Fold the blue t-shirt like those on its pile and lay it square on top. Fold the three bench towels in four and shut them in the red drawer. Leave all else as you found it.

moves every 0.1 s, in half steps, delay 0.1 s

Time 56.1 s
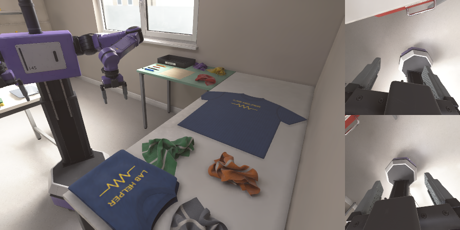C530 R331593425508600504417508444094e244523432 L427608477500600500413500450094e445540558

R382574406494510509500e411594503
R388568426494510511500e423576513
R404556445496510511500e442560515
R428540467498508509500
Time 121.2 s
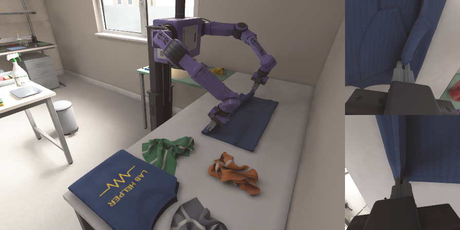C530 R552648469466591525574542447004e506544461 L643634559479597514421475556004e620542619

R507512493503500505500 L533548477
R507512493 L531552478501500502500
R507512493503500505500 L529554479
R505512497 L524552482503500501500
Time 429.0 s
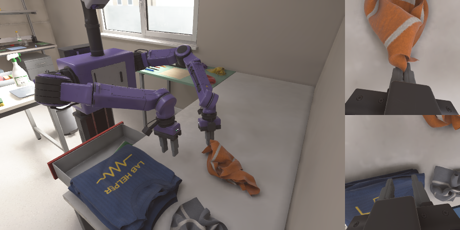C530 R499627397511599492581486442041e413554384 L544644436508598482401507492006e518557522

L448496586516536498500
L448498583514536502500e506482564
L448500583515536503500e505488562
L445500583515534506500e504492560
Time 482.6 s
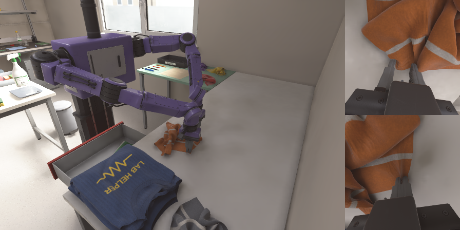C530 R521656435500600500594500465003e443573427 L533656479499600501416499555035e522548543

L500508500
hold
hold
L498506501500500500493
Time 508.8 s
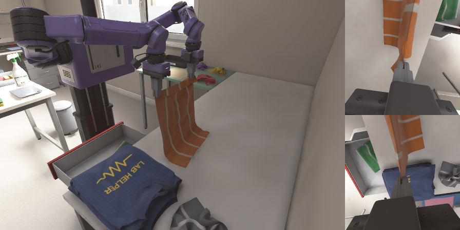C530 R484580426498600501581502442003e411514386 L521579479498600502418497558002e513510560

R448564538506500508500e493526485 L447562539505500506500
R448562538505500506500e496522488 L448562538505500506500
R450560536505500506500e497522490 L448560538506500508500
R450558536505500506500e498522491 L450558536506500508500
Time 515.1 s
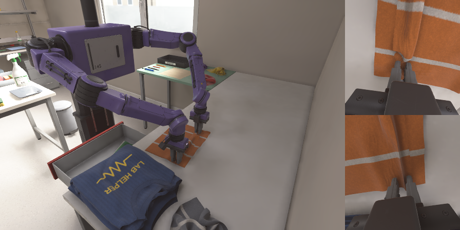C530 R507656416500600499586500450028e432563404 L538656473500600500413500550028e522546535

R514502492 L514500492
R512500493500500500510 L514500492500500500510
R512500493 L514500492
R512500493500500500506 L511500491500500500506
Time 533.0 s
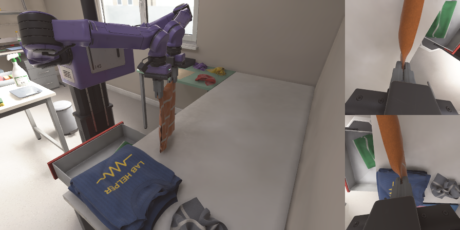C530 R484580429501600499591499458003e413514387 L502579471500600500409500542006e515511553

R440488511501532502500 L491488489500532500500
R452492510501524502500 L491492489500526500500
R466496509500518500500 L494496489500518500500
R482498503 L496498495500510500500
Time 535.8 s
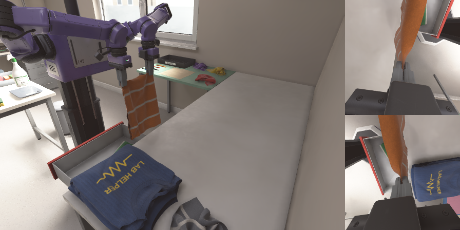C530 R446578453500600500581500442003e377508407 L473578490500600500418500558006e487511572

hold
hold
hold
hold
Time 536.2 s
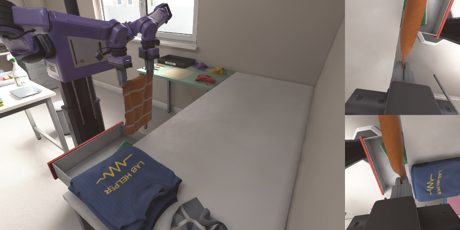C530 R446578453500600499581499442003e377508407 L472577491500600500418500558006e487511572

hold
hold
hold
hold
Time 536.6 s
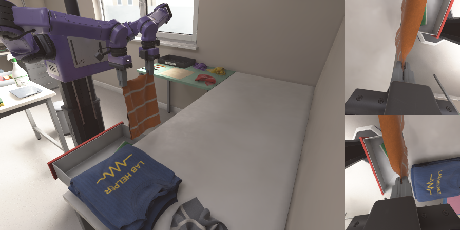C530 R446578453500600499581499442003e377508407 L472577490500600500418500558006e487511572

hold
hold
hold
hold
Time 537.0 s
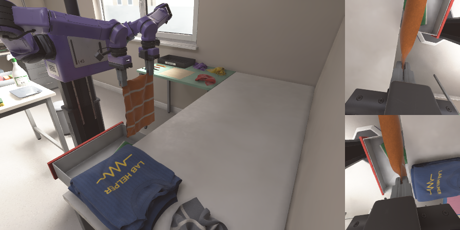C530 R446578453500600499581499442003e377508407 L472577490500600500418500558006e487511572

hold
hold
hold
hold
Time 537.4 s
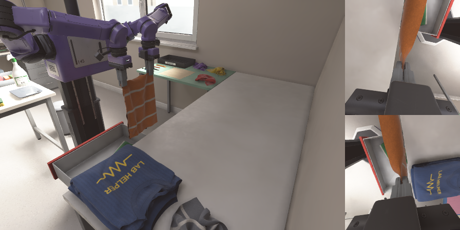C530 R446578453500600499581499442003e377508407 L472577490500600500418500558006e487511572

hold
hold
hold
hold
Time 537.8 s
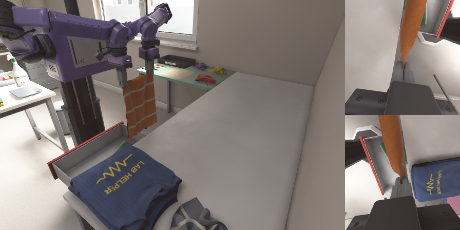C530 R446578453500600499581499442003e377508407 L472577490500600500418500558006e487511572

hold
hold
hold
hold
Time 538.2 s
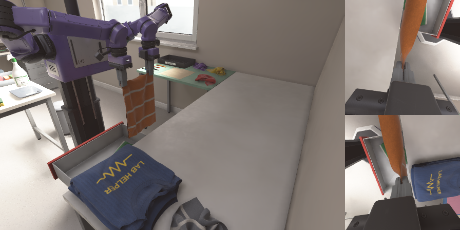C530 R446578453500600499581499442003e377508407 L472577490500600500418500558006e487511572

hold
hold
hold
hold
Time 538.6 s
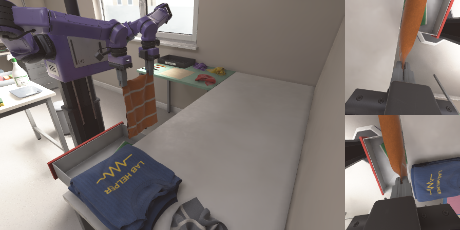C530 R446578453500600499581499442003e377508407 L472577490500600500418500558006e487511572

hold
hold
hold
R491502492 L493502491
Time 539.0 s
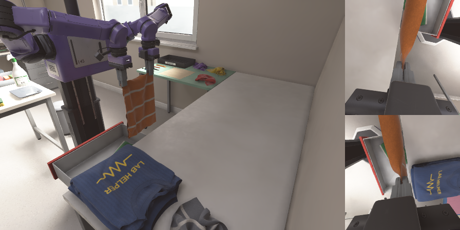C530 R446578453500600499581499442003e377508407 L472577490500600500418500558006e487511572

R481504479 L481504479
R469510463 L468510462
R458516452 L458516449
R454524444e443524466 L455526441
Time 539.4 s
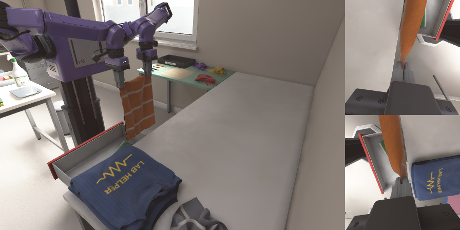C530 R442579448501600499582499442003e371509404 L468579485500600500418500558006e487509565

R453532443501500502500 L454534440e500504424
R457544445 L457546445e501514426
R462554448 L462556448e501522429
R466564453 L469564453
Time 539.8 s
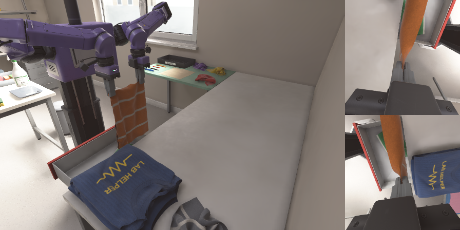C530 R434587438500600500582500442003e362516398 L460587475500600501418500558006e487510551

R471570459 L473570458
R480570467 L480568467
R490564477 L487566477
R498560484 L498560484e505536474
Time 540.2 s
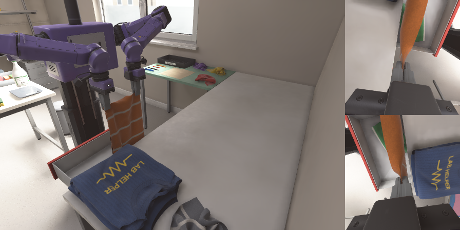C530 R430599431500600500582500442003e358522395 L456599468500600501418500558006e486515541

R503556488 L504558489
R505554491e508532494 L508554491
R505550494 L505550494
R496546501 L494546499
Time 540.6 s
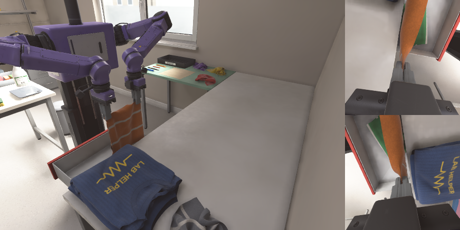C530 R431610429500600500582500442003e359527394 L457610466500600500418500558006e487521538

R483540511 L483542511
R467538523 L467538523
R456536534 L456536534e502514496
R451538538 L450538536
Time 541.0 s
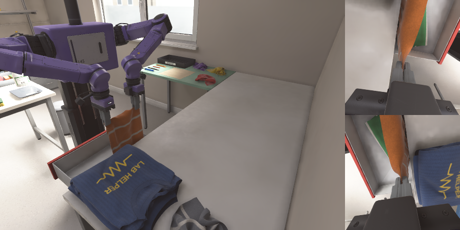C530 R426616432500600500582500442003e359530394 L452616469500600500418500558006e487524536

R448540538e486522495 L450540536
R453544534 L453544534
R453548534 L454548533
R454552533 L454552533
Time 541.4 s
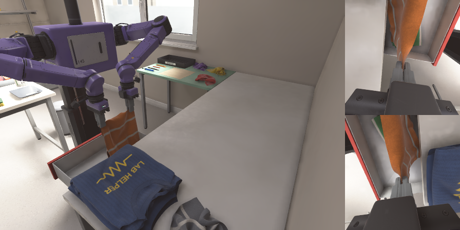C530 R416625439500600500582500442003e357533393 L443625476500600500418500558006e487526534

R454552533 L453554534e497530480
R454554533 L456554534
R454554533e502534499 L456554534
R456554531e500536497 L456554531
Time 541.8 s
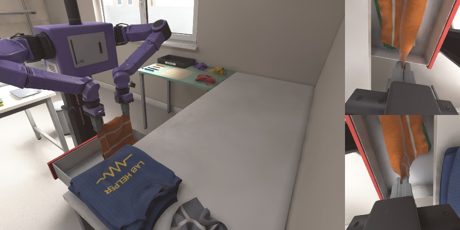C530 R409634444500600500582500442003e357538393 L436634481500600500418500558006e486532530

R457552533 L454554533
R456552531 L456552531
R456552531 L456552531
R458548530 L459548529e489540476
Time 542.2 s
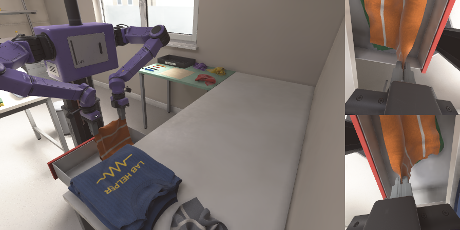C530 R400644451500600500582500442003e358545393 L427644488500600500418500558006e483538525

R465542527e501538504 L464542525e491542482
R473534521e497532502 L473534521e493536488
R481526515e500524503 L481524515e493522491
R489514509 L489514509
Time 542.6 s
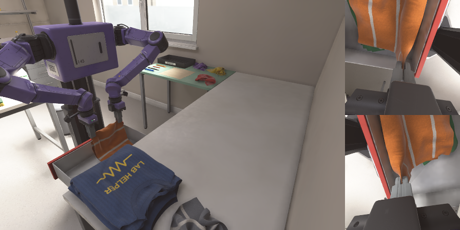C530 R396650454500600500582500442003e359551393 L422650491500600500418500558006e482544522

hold
hold
hold
hold
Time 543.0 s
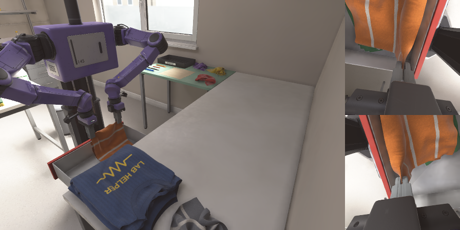C530 R395651454500600500582500442003e359551393 L422651491500600500418500558006e481545521

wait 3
R505492496 L506492495
R511482491 L511482491
R521470484 L522470486
R528460481 L528460481
R536450475 L536450475
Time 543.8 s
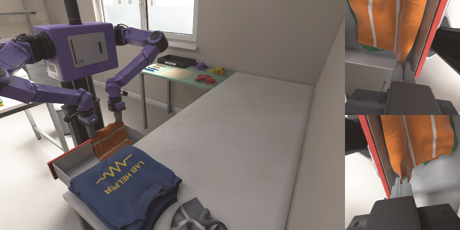C530 R398646452500600500582500442003e358547393 L425646489500600500418500558006e482540523

R539444472 L541444471e512460526
R542440470 L542442470e517460532
R542442470 L542442470
R542442470e489468499 L542442470
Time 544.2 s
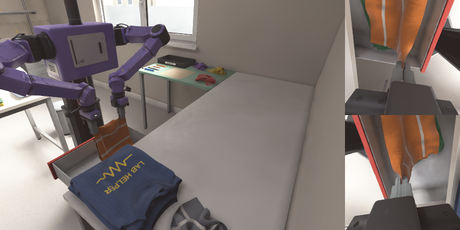C530 R405637448500600500582500442003e357539392 L431637485500600500418500558006e485533528

R542444470 L542444470
R541444468 L542444470
R541444468 L541442468
R541446471 L541446471
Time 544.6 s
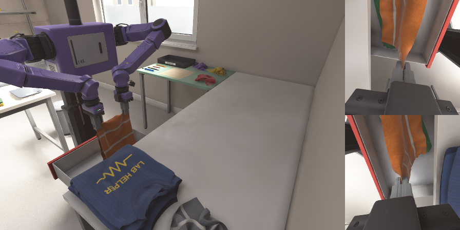C530 R412627442500600500582500442003e355534393 L439627479500600500418500558006e486527533

R539450472 L541450471
R538454473 L538456473e506484521
R536460475 L534460476
R533464477 L532464476
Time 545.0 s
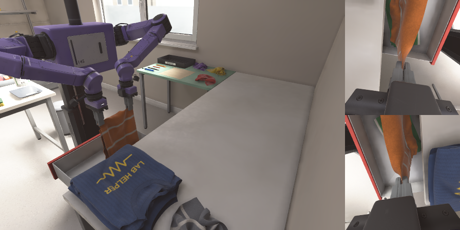C530 R419618437500600500582500442003e356530393 L446618474500600500418500558006e487523536

R531468478e503494500 L528468478
R522478483e503498500 L522476483
R514486489 L516486488
R506496495
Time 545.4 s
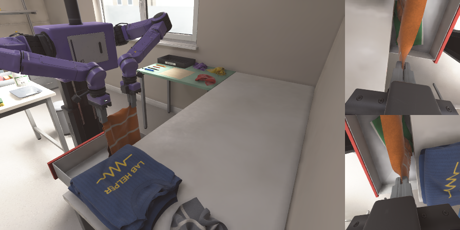C530 R424613434500600500582500442003e357528394 L451613471500600500418500558006e487521537

R502500499 L503500500
R492508506 L492506509
R481512515 L481514515
R467518523 L469520522e502506499
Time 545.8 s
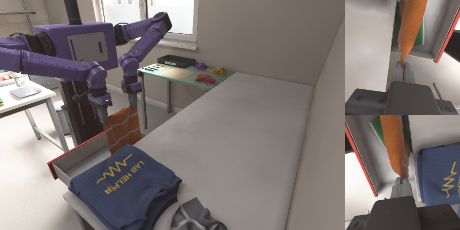C530 R424613434500600500582500442003e357529393 L451613471500600500418500558006e487521537

R461524528 L461524528e501510494
R458528530 L458526530
R459530532 L458530530
R459534529 L459534529
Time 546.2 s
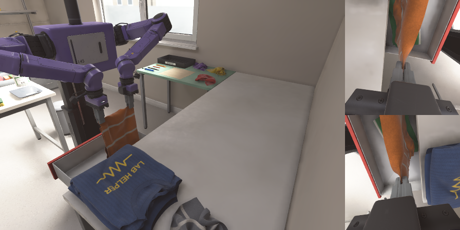C530 R417618439500600500582500442003e355530393 L443618476500600500418500558006e486523535

R462536529 L461538528
R461542528e496526495 L461540528e495520481
R462544527 L461544528e497526480
R461548528 L462548529
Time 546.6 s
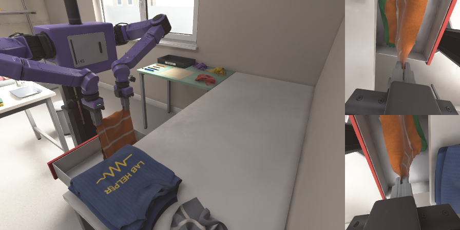C530 R411625444500600500582500442003e354534392 L437624480500600500418500558006e485526532

R464548528 L462548527
R464548528 L465548527
R465548527 L464548525
R464548525 L465548527e492536476
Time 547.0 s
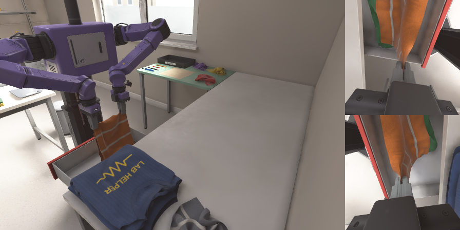C530 R404633448500600500582500442003e356539392 L430633485500600500418500558006e484530527

R466548524 L464548525e493538478
R466548524 L467548526e490540477
R468546524 L466548524e486542475
R469544522 L470544520
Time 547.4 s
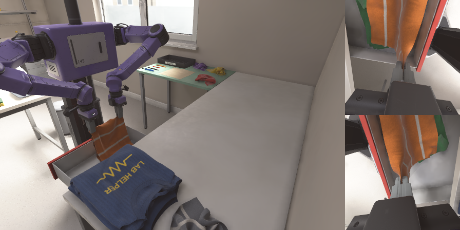C530 R398642453500600500582500442003e358545393 L424642490500600500418500558006e482537522

R472540519 L473540518
R478530514 L481530515
R486522511 L486524511
R493512508
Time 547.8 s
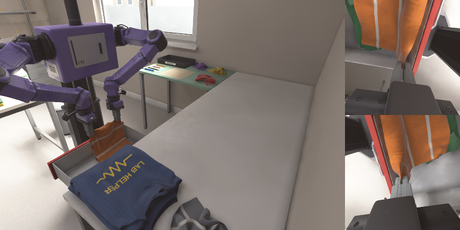C530 R393649456500600500582500442003e359550393 L420649493500600500418500558006e480543520

L497506502
L498500501
hold
hold
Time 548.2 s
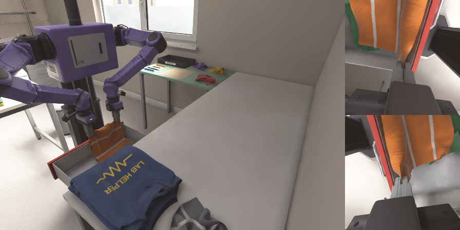C530 R392650457500600500582500442003e359551393 L419650493500600500418500558006e480543519

hold
hold
hold
hold
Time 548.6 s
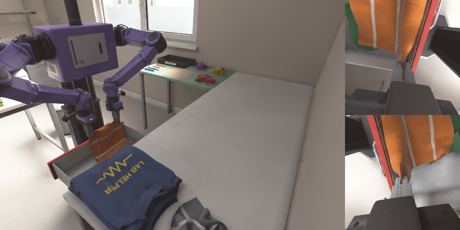C530 R392650457500600500582500442003e359551393 L419650493500600500418500558006e480543519

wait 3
R506502495499502498500 L506502495499500498500
R513504490 L514504492498500497500
R521508484496500495500 L522508486496500495500
R527510479495500494500e498506501 L528510481495502494500
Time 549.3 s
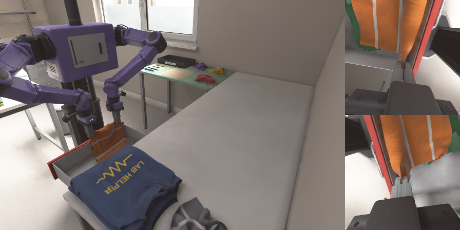C530 R394651455501600499581499442003e360551393 L421651492501600499418502558006e480543519

R534516476495500491500 L534516476495502494500e505506506
R539522472495500491500 L538522473494500492500e502516506
R539532472494500492500 L538532473494500492500
R539536472494500492500 L538536473494500492500
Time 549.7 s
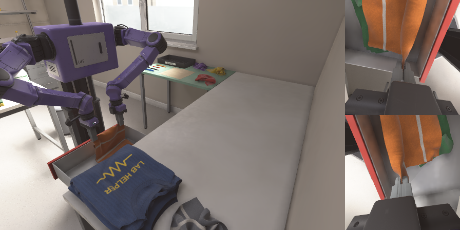C530 R401654450506600496581493442003e361552394 L427654488506600496419507558006e480545520

R538542473494500492500 L534542476494500492500
R538542473495500491500 L534542476494500492500
R536542475494500492500e513528507 L533544477494502492500
R534542476494500492500 L533542477494502492500
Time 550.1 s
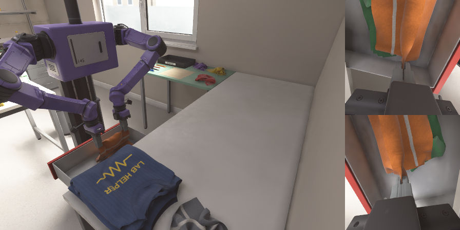C530 R408662446511599493581487442003e364556396 L433662483511599493419513558006e479549519

R533540477494500492500 L530540480494500492500
R533538480495500491500 L530538480494500492500
R533536480495500491500 L528536481494500492500
R530536480494500492500 L527536482494500492500
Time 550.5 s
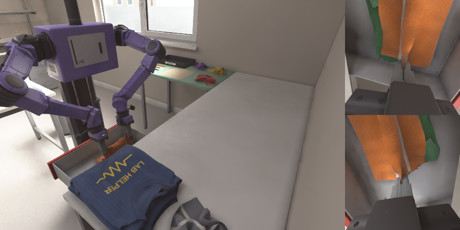C530 R414670442516598489580481443003e367560397 L439670479516598489420519557006e478554519

R528534481494500492500 L527534482493500491500
R527532482494502492500 L525532483494500492500
R525528483495500494500 L523528484495500494500e495524504
R522526483495500494500 L522526486496500495500
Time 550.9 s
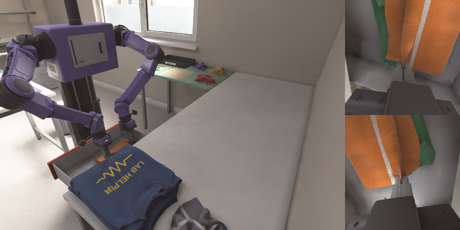C530 R418675439519597486579476443003e369564399 L443675476520597486421524556006e476559518

R519522485 L519522488496500495500
R516518488499500496500 L516520488
R513514490498500497500 L511514491498500497500
R508510494 L508510494
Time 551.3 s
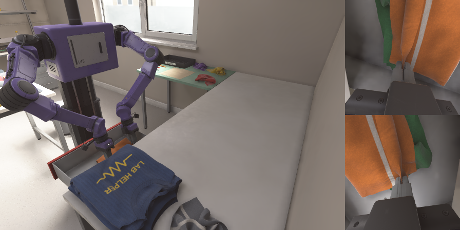C530 R421679436522596485579473444003e371566400 L446679474522596485422527556006e475562518

hold
hold
hold
R502500499499500498500 L500500500499500498506
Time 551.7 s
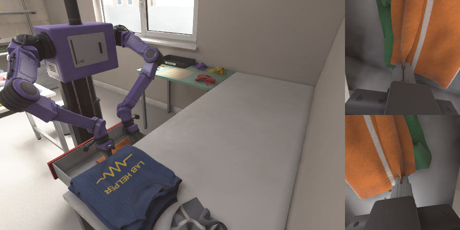C530 R422679436522596484578473444003e371566401 L447679474522596484422527556006e475562518

R503500498499500498510 L502500499499500498510
R505500496498500497506 L503500498498500497503
R506500498498500494504 L505500496496500495500
R505500496498500494500 L506500495496500495508
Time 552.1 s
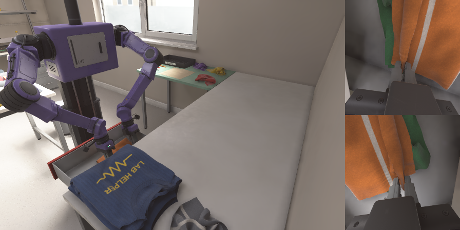C530 R423680435524596483578470445013e371567401 L447679474524596483422529555009e475562518

R506500495495500494511 L508500494495500494515
R508500494495500494500 L509500493495500494500
R512500493494500492500 L511500491494500492500
R519500488491500489500 L520498487491500489500
